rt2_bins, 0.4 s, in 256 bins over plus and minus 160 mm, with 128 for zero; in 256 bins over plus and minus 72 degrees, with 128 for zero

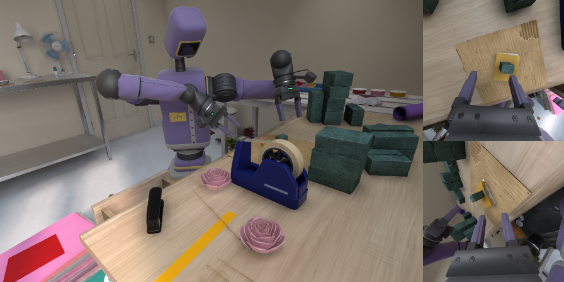R 290 168 244, 14 75 -64, -12 -63 -77, 29. L 282 356 274, 34 13 -93, 34 -94 -1, 58. Camera 1005 76 498, -93 3 -38, 5 100 -5

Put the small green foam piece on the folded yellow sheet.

0 128 128 128 128 128 128 148 119 155 146 128 128 128 37
